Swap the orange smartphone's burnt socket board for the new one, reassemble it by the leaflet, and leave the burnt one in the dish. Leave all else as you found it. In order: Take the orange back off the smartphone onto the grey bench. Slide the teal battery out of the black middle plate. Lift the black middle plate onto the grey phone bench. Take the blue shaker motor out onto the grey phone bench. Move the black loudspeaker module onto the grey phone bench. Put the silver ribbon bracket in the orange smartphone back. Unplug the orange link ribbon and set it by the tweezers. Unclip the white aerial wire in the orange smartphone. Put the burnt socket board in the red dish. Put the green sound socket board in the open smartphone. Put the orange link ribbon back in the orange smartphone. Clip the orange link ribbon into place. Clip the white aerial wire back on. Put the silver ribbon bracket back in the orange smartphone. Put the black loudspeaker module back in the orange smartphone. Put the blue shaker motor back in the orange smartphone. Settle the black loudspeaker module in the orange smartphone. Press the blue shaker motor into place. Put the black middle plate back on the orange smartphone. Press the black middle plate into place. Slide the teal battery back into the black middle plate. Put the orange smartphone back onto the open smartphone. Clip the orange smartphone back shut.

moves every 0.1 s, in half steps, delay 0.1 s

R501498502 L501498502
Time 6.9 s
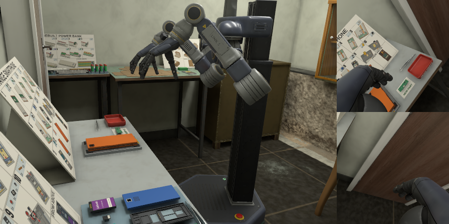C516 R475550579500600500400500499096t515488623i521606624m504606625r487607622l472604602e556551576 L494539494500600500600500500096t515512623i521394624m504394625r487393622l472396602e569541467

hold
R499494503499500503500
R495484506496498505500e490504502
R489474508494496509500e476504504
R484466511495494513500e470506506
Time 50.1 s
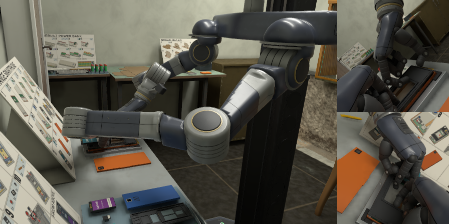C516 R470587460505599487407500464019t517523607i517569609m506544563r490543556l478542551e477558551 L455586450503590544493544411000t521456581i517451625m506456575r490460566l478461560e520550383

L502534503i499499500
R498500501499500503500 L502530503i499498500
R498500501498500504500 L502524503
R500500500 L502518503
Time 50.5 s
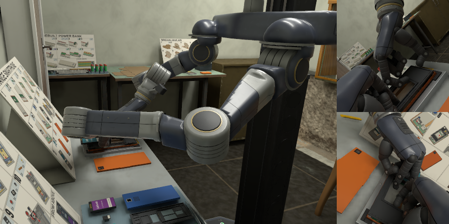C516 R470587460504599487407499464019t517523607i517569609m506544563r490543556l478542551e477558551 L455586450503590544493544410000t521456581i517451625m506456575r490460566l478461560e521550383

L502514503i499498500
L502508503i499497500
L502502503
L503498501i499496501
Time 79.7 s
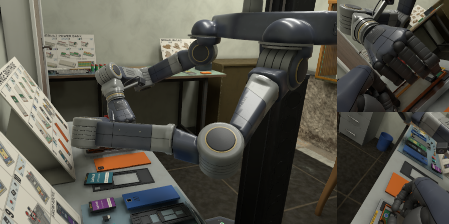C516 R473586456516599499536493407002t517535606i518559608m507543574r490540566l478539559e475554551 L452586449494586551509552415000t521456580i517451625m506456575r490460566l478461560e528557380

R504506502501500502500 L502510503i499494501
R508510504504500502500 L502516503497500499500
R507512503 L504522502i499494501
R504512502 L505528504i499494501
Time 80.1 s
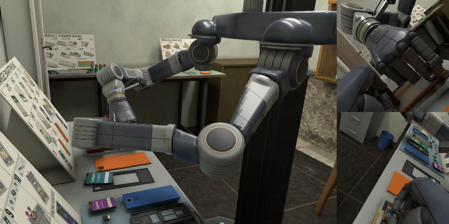C516 R474588456514599500536495407001t517535606i518559608m507543574r490540566l478539559e475554552 L453586449494586551509551415000t521456580i517450625m506456575r490460566l478461560e528557380

R501510502 L503532505496502498500
R501506502 L505534507
L503534508i499497500
R498504501
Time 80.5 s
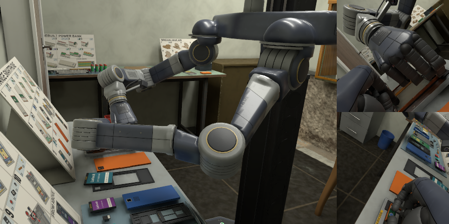C516 R474589456514599500536495407001t517535606i519559608m507543574r490540566l478539559e476555552 L453587449494585552509552415000t521456580i516447626m506456575r490460566l478461560e528557380

Rt501500501 Li499499500
Ri500499501
Rt501502501i500497501
Rt500503500i500496500 Li500500499
Rt500503500i500496500
Rt499498500i500496500 Li500501499
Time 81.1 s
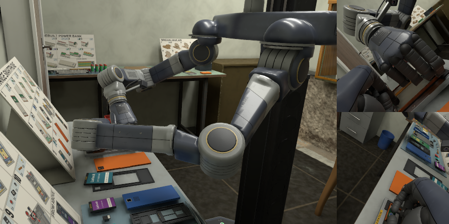C516 R474589456515599500536495407000t518536606i519557608m507543574r490540566l478539559e475555551 L453587449494585552509552415000t521456580i516447626m506456575r490460566l478461560e528557380

Rt500498500i500500499 Li500501499
Rt500503498i501496497m500500499r500501499l501500499 Li500501499
R499504503t501507496i502493495m500500497r500500497l501500497 Li500501499
Rt501510495i502490495
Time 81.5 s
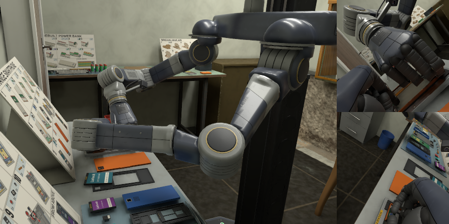C516 R474589456515599501536495407000t518536606i519555607m507543574r490540566l478539559e476555551 L453587449494585552509552415000t521456580i516448626m506456575r490460566l478461560e528557381

Rm500500497r500500497 Li500502499
Rm500500497r500500497l500500498 Li500502499
Ri501490494m500500497r500500497l500500498 Li500502499
Rm500500497r500500497l501501498 Li500502499
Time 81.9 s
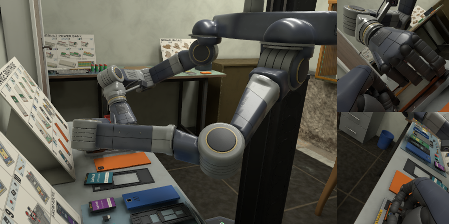C516 R474589456515599500535495407000t518537606i520555608m507543570r490540562l479540556e476555551 L453587449494585552509552415000t521456580i516448626m506456575r490460566l478461560e528557381

Rm500500497r500500497l501501498
Li500503499
R502502503m500500497r500501497l500500498
R502500503
R502498503
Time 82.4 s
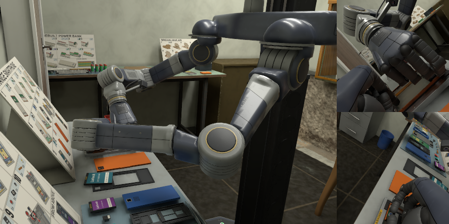C516 R474589456514599500535495407000t518537606i520555608m507544565r491540558l479541553e476555551 L453587449494585552509552415000t521456580i517448626m506456575r490460566l478461560e528557381

Rm500501498r499501499l500501499 Li500504498
R502496503
R501494502
R501492502m500501499r500502499l500501499
Rt501511494i501488493 Li501504498
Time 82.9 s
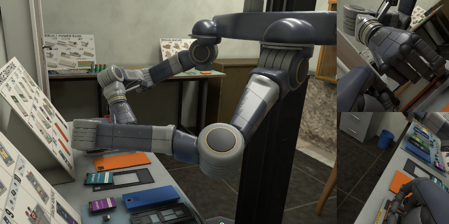C516 R474589456514599501535496407000t518537606i520555608m507544563r490541557l478541552e475555551 L453587449494585552509552415000t521456580i517449625m506456575r490460566l478461560e528557381

R501490502
Ri501492496
Rt501508497
Rt501508496
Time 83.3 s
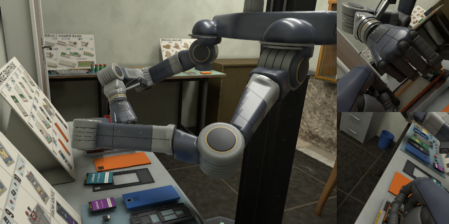C516 R474587456514599501536495407000t518541604i520551606m507545562r490543556l478542551e475554551 L453587449494585552509552415000t521456580i517449625m506456575r490460566l478461560e528557381

Rt501509496i502491495
L500500500500500500500
hold
L499504503
hold
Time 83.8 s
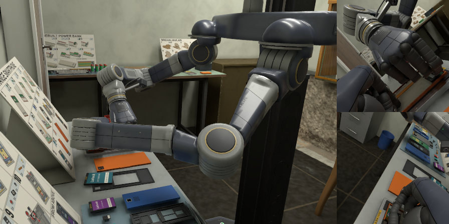C516 R474588456515599501536495407000t517541605i519551607m507545562r490543556l478542551e475555551 L452586449494585553509553416000t521456580i518453624m506456575r490460566l478461560e528558381

Ri502492494
Rt501508495 Li499499500
Rt501506496i502495496m500500502r500500501l501499501 Li499498500
Rt500499499i500502499m500499505r500497503l501498503
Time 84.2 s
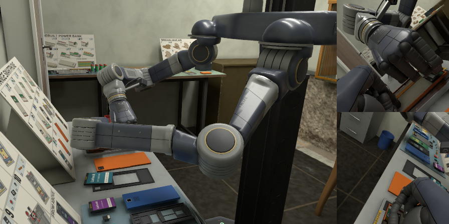C516 R474588456515599501536495407000t517541605i519551607m507545562r490543556l478542551e475554552 L452586449494585552509553415000t521456580i517454624m506456575r490460566l478461560e528558381

Rt500493501i500509501m499498510r500497506l501497506 Li499497500
Rt499492501i497510501m499500508r500498506l500498505 Li499496501
Rm500500506
Rt500498501i499503501m500500503r500500502l500500502 Li499495501
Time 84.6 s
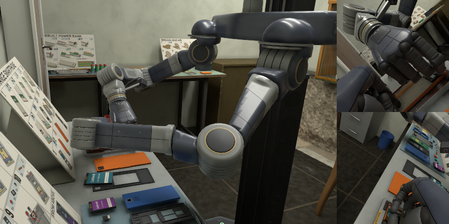C516 R474588456515599501536495407000t517536605i520558608m506544571r490540561l479539556e475554551 L452586449494585552509553415000t521456580i517453624m506456575r490460566l478461560e528558381

Ri499500501m500499502r500500502 Li499495501
Ri500499500r500500502l500500502 Li499494501
R500498500t500501500r500500502 Li498493501
R500494500i500499499r500500502
R499492498497500499500l501500501 Li498493501
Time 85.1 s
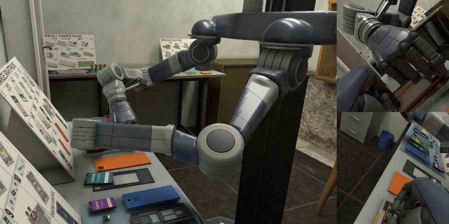C516 R474587456515599501536495407003t517534606i519560608m506543574r490540565l478539559e475554551 L452586449494585552509553415000t521456580i517452625m506456575r490460566l478461560e528558381

R496492498
R494496499497500499500 Li498492502
hold
Rt500501500 Li498493501
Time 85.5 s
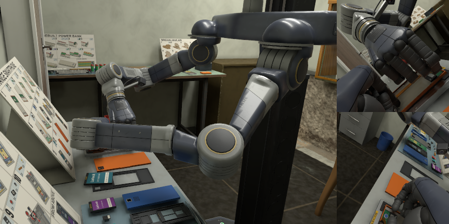C516 R473586456515599499536494407002t517535606i518560608m506543574r490540566l479539559e475554551 L452586449494585552509552415000t521456580i517451625m506456575r490460566l478461560e528558381

Li499496500
hold
R506504501503500501500 L504506502
R509510503507500503500 L504510502497500499500
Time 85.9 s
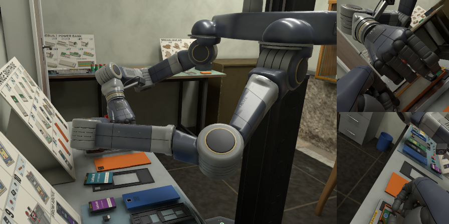C516 R473586456515599499536493407001t517535606i518560608m506543574r490540566l479539559e475554551 L452586449494585552509552415000t521456580i517449626m506456575r490460566l478461560e528558381

R508512504507500503500 L504516502
R505512504504500502500 L505522504
R504512502 L505528504494500499500i499497500
R501508502 L505532507i499498500
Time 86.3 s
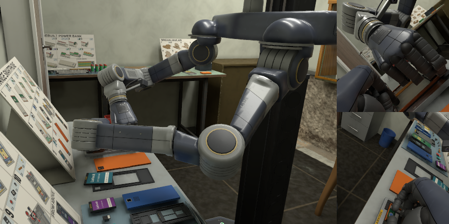C516 R474589457513599503536498407001t517535606i518560608m506543574r490540566l479539559e475554551 L452587449494585552509552415000t521456580i516447626m506456575r490460566l478461560e528558381

R498506501 L505536507
R498506501502500499500 L506540508493502497500
Rt500500501i499500502 Li500500499
L504540509
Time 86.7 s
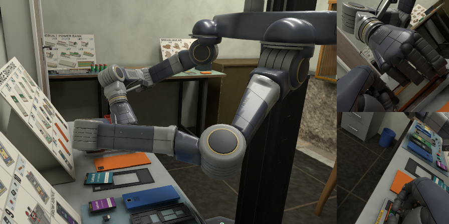C516 R474589456513599503536498407000t517536606i519559607m506543574r490540566l479539559e475555551 L453587449493585551509552415000t521456580i516445626m506456575r490460566l478461560e528558381

Li500502499
hold
Rt501499500i500500501 Li500503499
Ri500497501
Rt500499500 Li500504499
Rt500499500i500497501
Ri500497500 Li501505498
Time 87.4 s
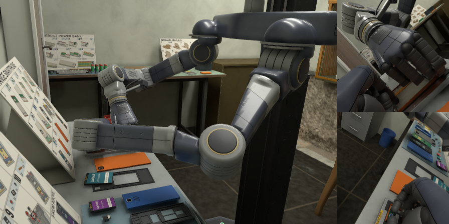C516 R474589456514599503536498407000t518535606i519556607m506543574r490540566l479539559e475555551 L453587449493585552509552415000t521456580i516445626m506456575r490460566l478461560e528558381

Rt500501500i500501500
Rt500504498i500498498m500500499r500500499l500500499 Li501507497
Rt501509496i501494496m500500497r500500497l500500497 Li501508497
Rt502513493i503489493 Li501509497
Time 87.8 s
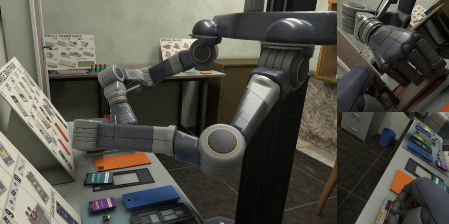C516 R474589456514599503536498407000t517536606i519555607m506543573r490540566l479539559e475555551 L453587449493585552509552415000t521456580i516447626m506456575r490460566l478461560e528558381

Rt502513493i503488493m500500497r500500497
Rm500500497r500500497l501501498 Li501509497
Rm500500497l501501498
Rm500500497r500500497l501501498 Li502509496
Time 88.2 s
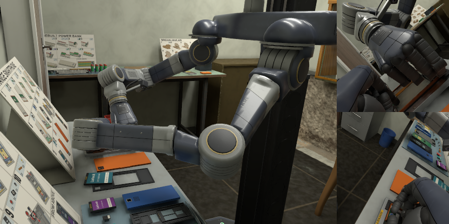C516 R474589456514599503536498407000t517536606i519555607m506543569r490540562l479540556e475555551 L452587449493585552509552415000t521456580i516448626m506456575r490460566l478461560e528558381

Rm500500497r500500497l500500498
R499504503 Li502510496
R499502503m500500497r500501497l500500498
hold
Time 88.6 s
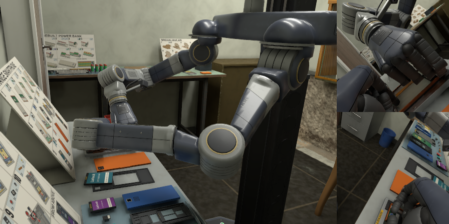C516 R474589456514599503536498407000t517537606i519555607m506543566r490540559l479540553e475555551 L452587449493585552509552415000t521456580i517448626m506456575r490460566l478461560e528558381

R499500503
R499498503i503487493m500501498r499501499l500501499
Li502510496
R499496503
R499496503t502513492i503487492m500501499r500502499l500501499 Li502510496
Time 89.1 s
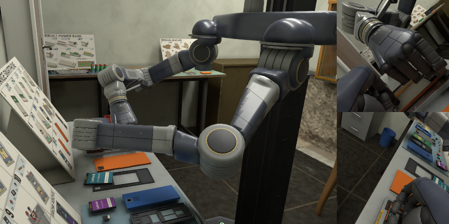C516 R474589456514599503536498407000t517537606i519555608m506544563r490541557l479541552e475554551 L452587449493585552509552415000t521456580i517448626m506456575r490460566l478461560e528558381

R498494501i503488492
Rt501509495i502490494 Li502510496
R500496500t501510494i502490493
R500496500t500506497i501494496
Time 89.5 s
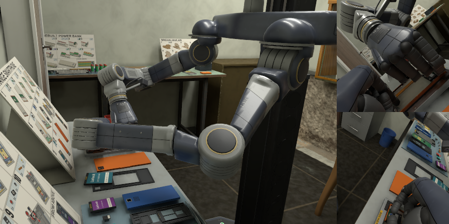C516 R474588457514599503536498407000t518537606i519555608m506545562r490543556l478542551e474554550 L452587449493585552509552415000t521456580i517449625m506456575r490460566l478461560e528558381

Li501511496
Rt501505497
Rt502506496
hold
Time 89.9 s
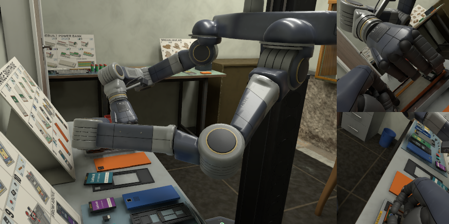C516 R474587457514599503536498407000t517536607i519554608m506545562r490543556l478542551e474554550 L452587449493585552509552415000t521456580i517449625m506456575r490460566l478461560e528558381

hold
hold
hold
R497502502
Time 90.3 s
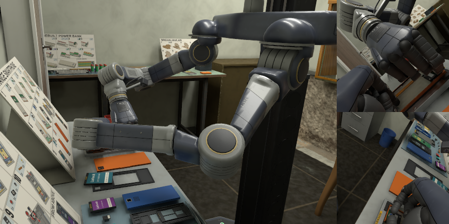C516 R474587457514599503536498407000t518536606i519554608m506545562r490543556l478542551e474554550 L452587449493585552509552415000t521456580i517449625m506456575r490460566l478461560e528558381

hold
hold
R499498498 L507538503i502511495
R499496498t500504498i501496498 L507532503
R500496500t500503498i501497498m500500501 L507526503e497498499
